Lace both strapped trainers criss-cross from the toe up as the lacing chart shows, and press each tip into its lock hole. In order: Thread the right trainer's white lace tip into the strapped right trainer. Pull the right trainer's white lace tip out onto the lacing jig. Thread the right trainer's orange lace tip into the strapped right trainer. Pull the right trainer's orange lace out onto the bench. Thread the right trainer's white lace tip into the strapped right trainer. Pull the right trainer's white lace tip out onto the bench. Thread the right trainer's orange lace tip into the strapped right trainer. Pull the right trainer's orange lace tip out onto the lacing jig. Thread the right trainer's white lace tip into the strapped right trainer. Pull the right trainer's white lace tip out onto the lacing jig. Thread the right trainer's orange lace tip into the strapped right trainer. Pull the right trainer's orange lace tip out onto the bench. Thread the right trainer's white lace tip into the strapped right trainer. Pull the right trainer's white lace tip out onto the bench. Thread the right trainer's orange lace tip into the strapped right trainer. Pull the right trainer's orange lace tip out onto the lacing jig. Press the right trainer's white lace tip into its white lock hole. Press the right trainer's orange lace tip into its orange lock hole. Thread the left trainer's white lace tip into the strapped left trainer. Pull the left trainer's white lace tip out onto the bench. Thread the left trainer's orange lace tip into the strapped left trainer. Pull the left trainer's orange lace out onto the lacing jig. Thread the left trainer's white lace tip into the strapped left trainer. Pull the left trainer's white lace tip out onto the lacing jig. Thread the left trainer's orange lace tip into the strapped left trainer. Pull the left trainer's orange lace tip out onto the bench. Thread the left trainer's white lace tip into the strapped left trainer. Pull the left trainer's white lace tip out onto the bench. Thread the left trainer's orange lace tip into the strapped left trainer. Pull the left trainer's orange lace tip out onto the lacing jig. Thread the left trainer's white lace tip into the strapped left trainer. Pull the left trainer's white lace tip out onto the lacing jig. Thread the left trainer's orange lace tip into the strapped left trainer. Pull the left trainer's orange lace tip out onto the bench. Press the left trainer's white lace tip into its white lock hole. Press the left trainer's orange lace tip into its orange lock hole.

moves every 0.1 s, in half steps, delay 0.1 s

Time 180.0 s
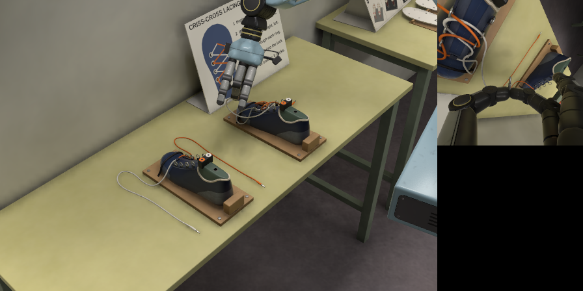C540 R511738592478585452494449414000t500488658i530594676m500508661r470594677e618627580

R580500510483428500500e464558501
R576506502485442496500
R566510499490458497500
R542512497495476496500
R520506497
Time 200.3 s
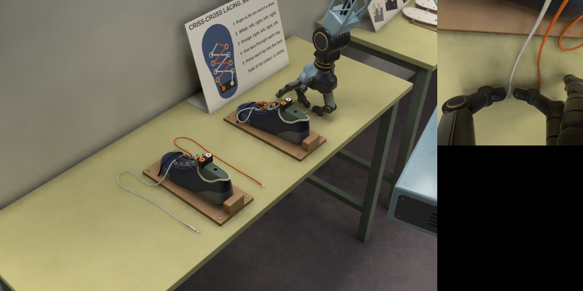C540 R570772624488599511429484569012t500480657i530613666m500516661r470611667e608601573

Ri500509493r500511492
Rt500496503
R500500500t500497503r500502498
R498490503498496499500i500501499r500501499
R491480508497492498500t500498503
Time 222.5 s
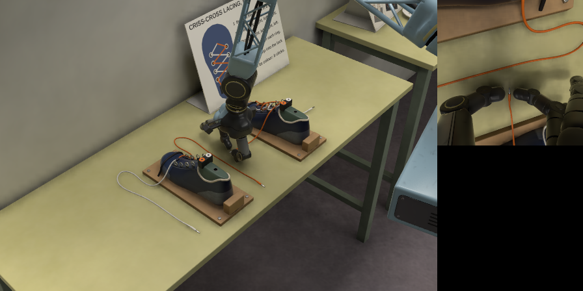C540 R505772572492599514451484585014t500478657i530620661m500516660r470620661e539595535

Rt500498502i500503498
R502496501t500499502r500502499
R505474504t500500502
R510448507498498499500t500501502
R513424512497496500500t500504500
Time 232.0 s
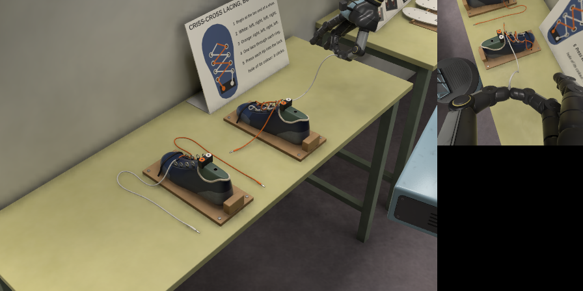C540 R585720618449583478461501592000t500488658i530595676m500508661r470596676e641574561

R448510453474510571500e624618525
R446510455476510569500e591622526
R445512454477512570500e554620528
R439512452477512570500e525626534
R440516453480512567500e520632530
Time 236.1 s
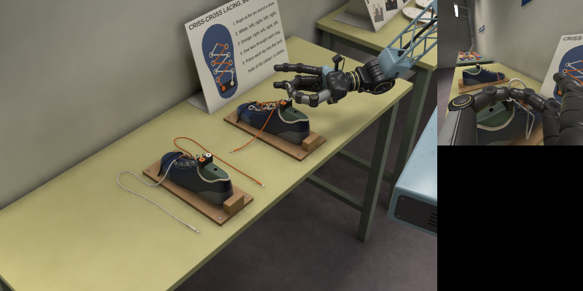C540 R549735593403502475475502597000t500488658i530595676m500507661r470595677e665636574

R494504498
R496504499
R498504499
R500506500
R500508500
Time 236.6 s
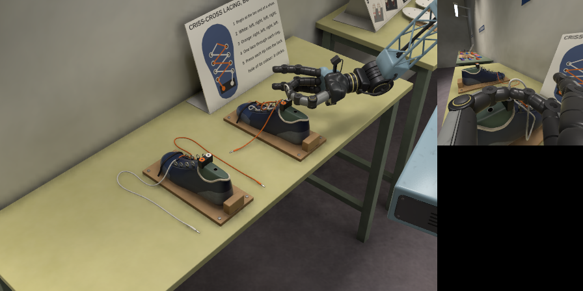C540 R548736593403502475475502597000t500488658i530595676m500508661r470595677e665637574

R500510500
hold
hold
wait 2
Rt500515490i500503499m500475482r500503498
Rt500507494i500513494m500488490r500514492
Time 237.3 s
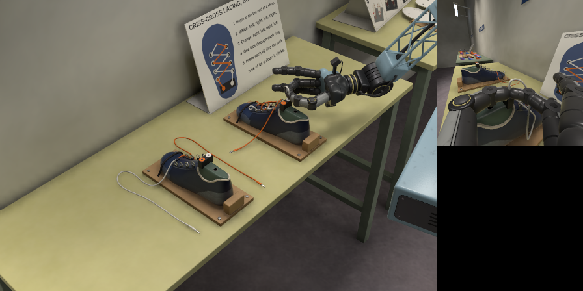C540 R548738593403502475475502597000t500488658i530595676m500507661r470595677e664638574

Rt500497499i500522488m500503498r500520489
Rt500493500i500521486m500509499r500525483
Rt500493500i500518486m500510500r500517488
Rr500510491
Rt500498500i500510491m500503501r500508493
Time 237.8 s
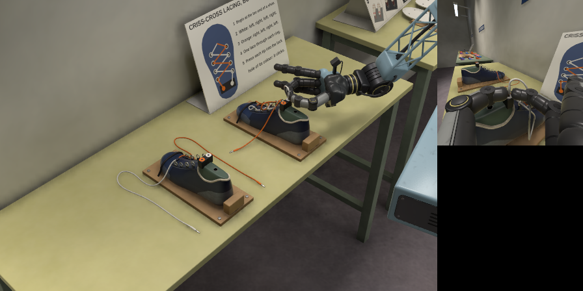C540 R548738593403502475475502597007t500483658i530617664m500514659r470618663e664638574

Rr500505496
Rr500504496
Ri500505496r500501499
R501496498
R500488497i500502498
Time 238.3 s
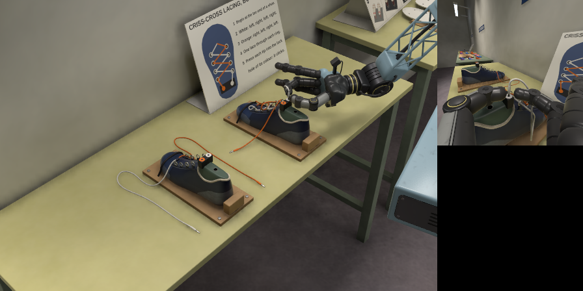C540 R548738593403502475475502597013t500481658i530623659m500517660r470625657e664638574

R498484499
hold
hold
hold
hold
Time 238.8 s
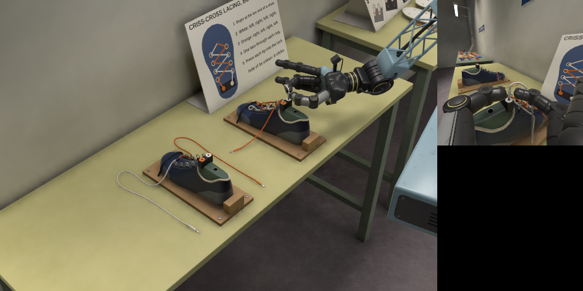C540 R548736593403502475475501597013t500481658i530625657m500517660r470625657e665636574

hold
hold
hold
hold
hold
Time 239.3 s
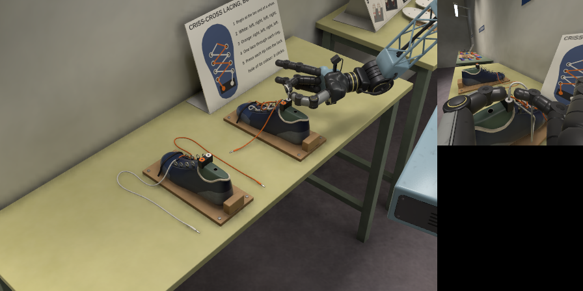C540 R548736593403502475475502597013t500481658i530625657m500517660r470625657e665636574

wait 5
R500498500
R498496499
R494492498
R491494496
R490496497
R494500498
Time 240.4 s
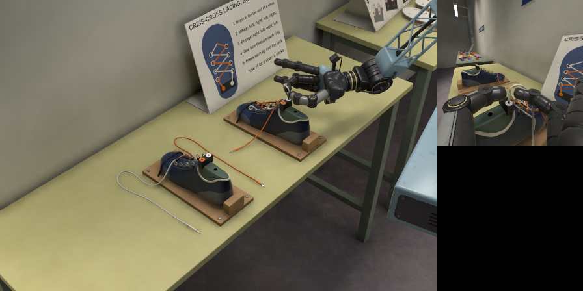C540 R547735592403502475475501597013t500481658i530625657m500517660r470625657e665635574

hold
Rt500502500m500498500
Rt500505500m500495500
Rm500495500
Rt500504500m500495500
Rt500504500m500495500
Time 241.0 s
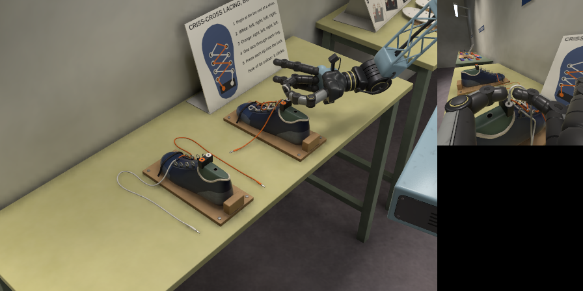C540 R546735592403502475475501597006t500484658i530625657m500513660r470625657e664636574

Rm500495500
Rt500502499i500499501m500495498r500499501
Rt500508495i500494505m500486491r500496504
Rt500514491i500493506m500478485r500493506
Rt500515490i500493506m500475483r500491507
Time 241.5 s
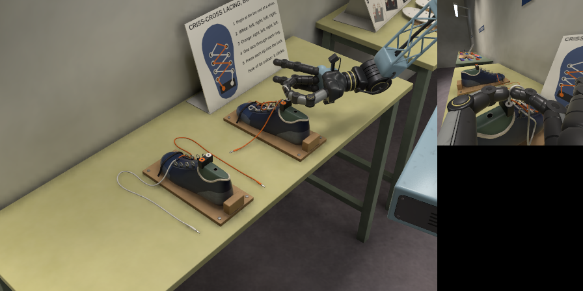C540 R546735592403502475475502597000t500487658i530624658m500510660r470624658e664636574

R498500499i500492506m500476483r500490508
Rt500515490i500492506m500475482r500493505
Rt500516490i500492506r500497502
Ri500492505r500498501
Ri500492505r500497502
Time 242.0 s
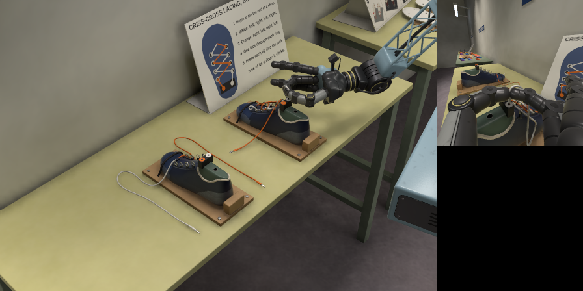C540 R546734592403502475475501597000t500488657i530612667m500508659r470609669e664635574

R500500500i500493504m500474482r500496503
Ri500493504r500495503
Ri500494503r500498501
Ri500495502r500501499
Ri500496502r500499500
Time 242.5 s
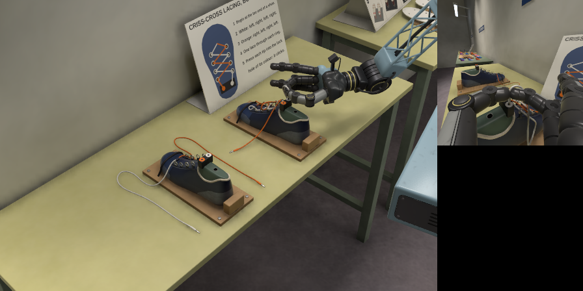C540 R546734592403502475475502597000t500488657i530601674m500508659r470604673e664635574

R500504500i500496502r500497501
R500508500
R500512500i500497501r500495502
R500514500r500495503
R500516500r500494503
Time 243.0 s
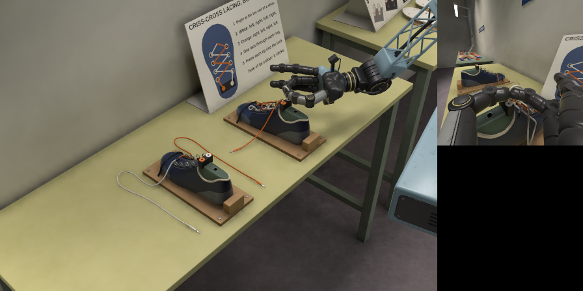C540 R546735592403502475475501597000t500488657i530596676m500509660r470601673e664636574

R500518500
hold
hold
R499506502
R500504500
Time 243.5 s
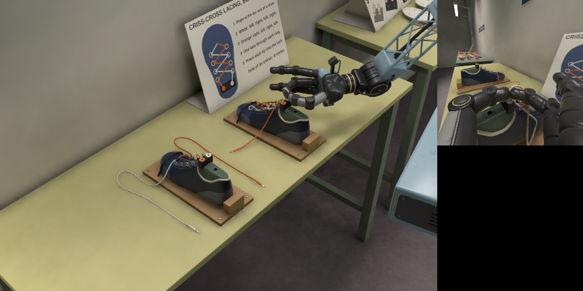C540 R546737592403502475475501597000t500488657i530594676m500509660r470596676e664637575

R500502500
R499500502
R499500502
hold
hold
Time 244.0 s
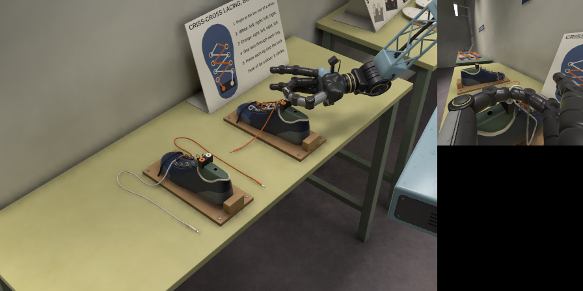C540 R546736592403502475475502597000t500488657i530594676m500508659r470596676e664637574

Rt500514491i500503499m500477484r500502499
Rt500506496i500515492m500489492r500513493
Rt500497500i500521487m500503499r500522487
Rt500493501i500524484m500508501r500520488
Rt500493501i500518487m500508501r500516489
Rt500494501i500511491m500507501r500510492
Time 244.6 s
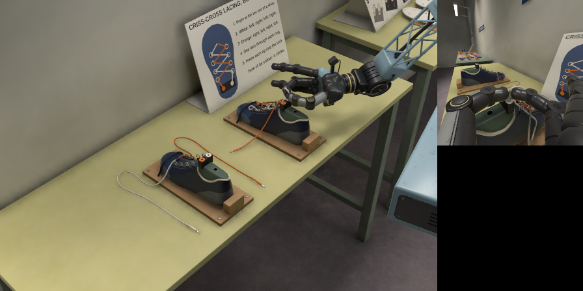C540 R546736592403502475475502597006t500484657i530617663m500513660r470617664e664637574

Rt500497500i500505496m500503500
Rt500499500r500504496
Rt500501500m500499500
Rr500502498
R503498500r500504496
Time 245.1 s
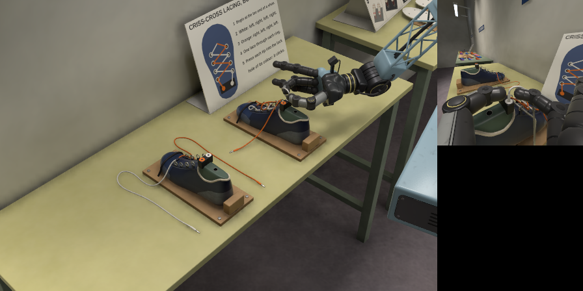C540 R546736592403502475475502597013t500481658i530625657m500517660r470621660e664637575

R507498500
hold
R504500501
hold
hold
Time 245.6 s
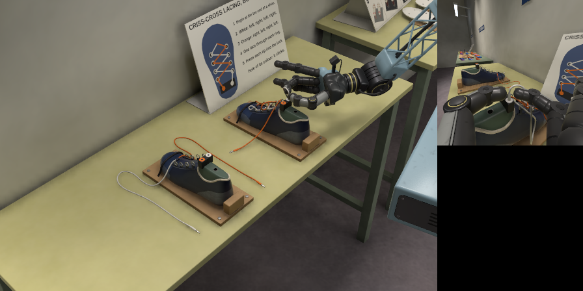C540 R547736592403502475475502597012t500481658i530625657m500517660r470622660e665637574

hold
R515492504
R530480507
R528464506501498498500
R511450498501496496500
R487438490503490492500
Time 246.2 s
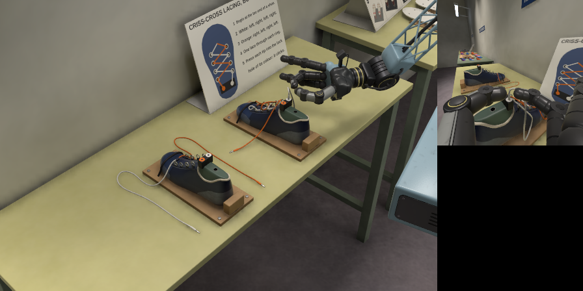C540 R552731593403503474475501597012t500481658i530625657m500517660r470622660e667633573

R469434484504484488500
R455440484508468483500
R451452486511454478500
R457470490515442476500e356434515
R466484492518436476500
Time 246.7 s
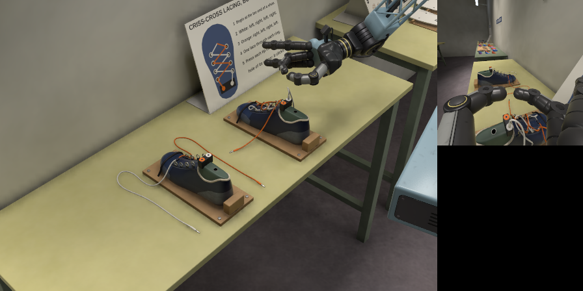C540 R543717589414519452451500587012t500481658i530625657m500517660r470622660e653612574

R469490494520430477500
R470494493524426478500
R470498493530422480500
R469498492534418485500
R468498489537414488500
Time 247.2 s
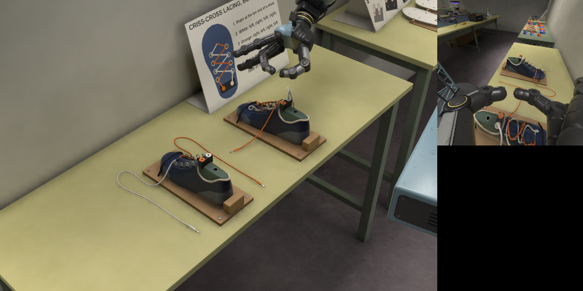C540 R537716587463546419409499541012t500482658i530625657m500516660r470622660e616605575

R466498485540410493500
R468496483543408500500
R469496482542408507500
R470498483540408513500
R473498482538406519500
